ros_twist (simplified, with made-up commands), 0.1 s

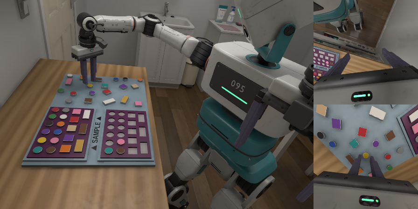R 417 -549 52, 0 0 -100, 95 31 0, 34. L 320 220 264, 0 0 -100, 0 100 0, 128. Base. Camera 690 287 562, -53 -62 -58, -82 55 15

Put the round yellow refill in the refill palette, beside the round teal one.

right_twist: {linear: {x: -0.006, y: 0.006, z: -0.065}, angular: {x: 0.00, y: 0.00, z: 0.00}}
right_gripper: {position: 0.034}
left_twist: {linear: {x: 0.000, y: 0.000, z: 0.000}, angular: {x: 0.00, y: 0.00, z: 0.00}}
left_gripper: {position: 0.128}
cmd_vel: {linear: {x: 0.000, y: 0.000}, angular: {z: 0.00}}
